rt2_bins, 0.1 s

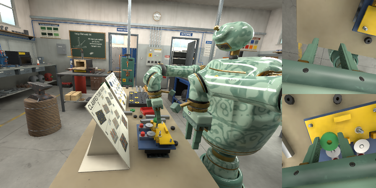R 438 31 966, -20 1 -98, 2 100 1, 38. L 362 240 987, 0 1 -100, -1 -100 -1, 46. Base. Camera 590 623 1264, -9 -96 -27, -100 8 5

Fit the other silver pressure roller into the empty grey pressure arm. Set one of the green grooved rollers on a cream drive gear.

0 128 128 125 128 128 128 189 128 128 128 128 128 128 148 128 128 128
